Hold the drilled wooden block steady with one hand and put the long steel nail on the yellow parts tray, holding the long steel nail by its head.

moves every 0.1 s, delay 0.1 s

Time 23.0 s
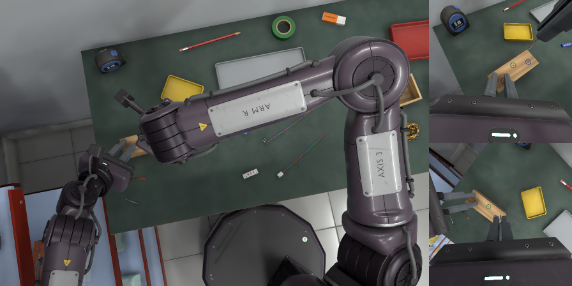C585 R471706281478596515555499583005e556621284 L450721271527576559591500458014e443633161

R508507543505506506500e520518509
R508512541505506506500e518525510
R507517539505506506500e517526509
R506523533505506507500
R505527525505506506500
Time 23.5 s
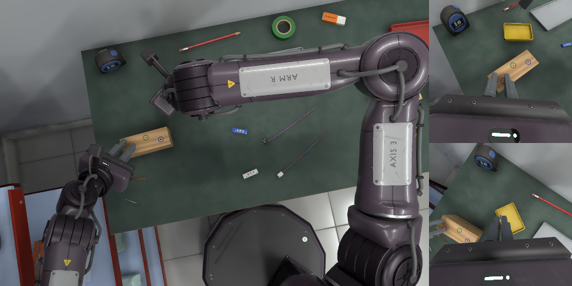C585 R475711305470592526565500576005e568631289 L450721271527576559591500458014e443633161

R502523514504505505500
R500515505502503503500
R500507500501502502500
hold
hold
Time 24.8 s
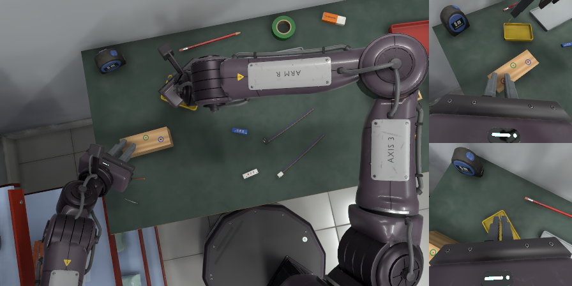C585 R477724312466587534571500570005e571637290 L450721271527576559591500458014e443633161

R502507499e502508501
R506506494e503507501
R510508489
R510511489
R509512490
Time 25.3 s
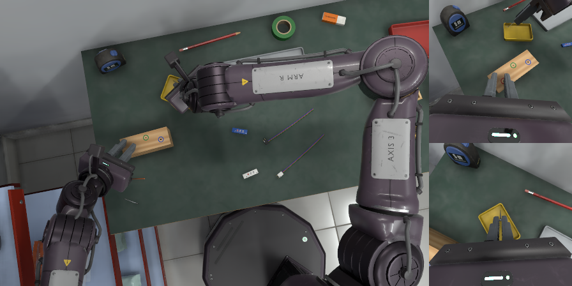C585 R480728310466587535571499570005e573641291 L450721271527576559591500458014e443633161

R507512493
R505512495
R503511496
R502508497500499500510
R501504498500499500507
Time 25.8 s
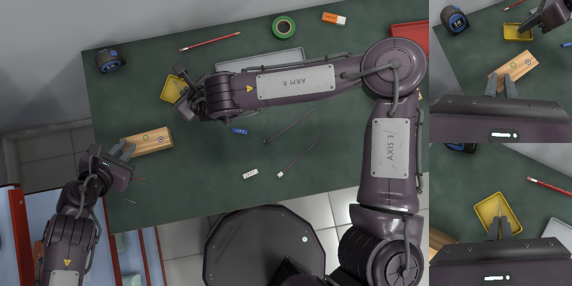C585 R483735307466587535571499570005e575643291 L450721271527576559591500458014e443633161

hold
hold
hold
hold
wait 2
R501495500 L502505498
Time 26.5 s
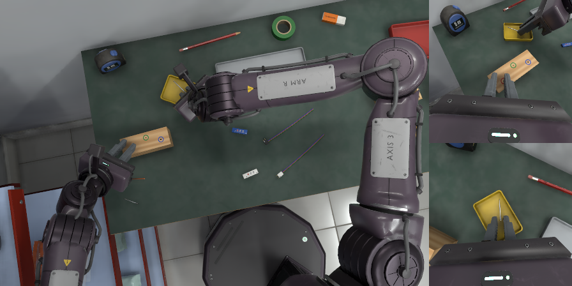C585 R483735307466587535571499571012e575644291 L450721271527576559591500458014e443633161

R502488500500500500505 L502500499498500500506
R504478499 L502489502
R507469498500501500511 L503477505500501500514
R510464497 L502473507
R512465498500500500507 L502476507500500500522
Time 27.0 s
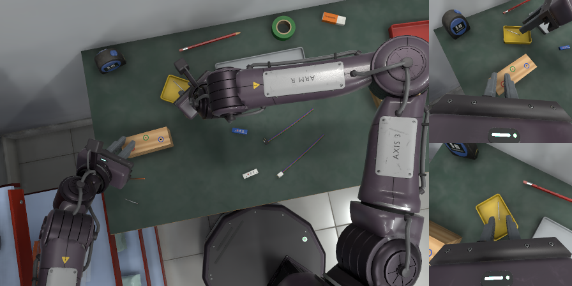C585 R485727307466587535571500571023e579642290 L450717273528577558591499458014e444630162

R512469499 L501484505
R511474499500500499506e509493497 L500490503
R508482499 L500496501
R505489499
R502495498500500500500
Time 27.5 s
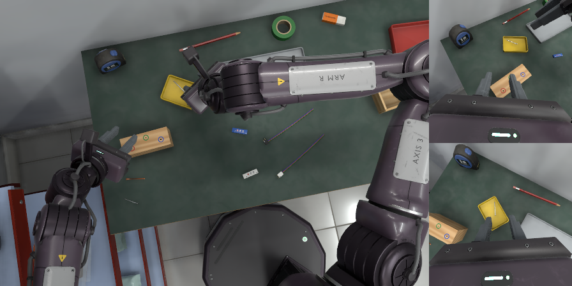C585 R491711307466588534571500571036e587639288 L451709276528577558591499458036e446628163

hold
hold
hold
hold
R501499498
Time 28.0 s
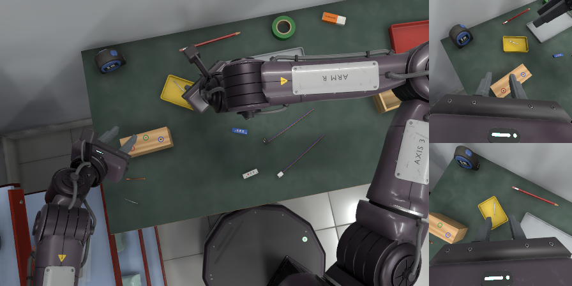C585 R491710307466588534571500571036e588639288 L451709276528577558591499458036e446628163

hold
hold
hold
hold
